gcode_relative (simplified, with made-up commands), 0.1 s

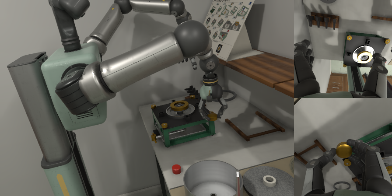R 555 -57 943, 0 0 -100, -91 42 0, 37, tips 0 -25 145, 23 18 145, 0 29 147, -23 19 145. L 576 270 1091, 0 0 -100, 4 -100 0, 126, tips 0 87 138, 23 -85 140, 0 -86 140, -23 -85 140. Base. Camera 191 -912 1448, 10 92 -38, 97 -18 -17

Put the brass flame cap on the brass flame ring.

T1 G91 G1 X-10.5 Y22.1 Z12.4 A0.0 B0.4 C1.0 S21.7
T1 M100 (index) 0.0 1.3 0.0
T2 G91 G1 X0.0 Y0.0 Z0.0 A0.0 B0.0 C0.0 S125.8
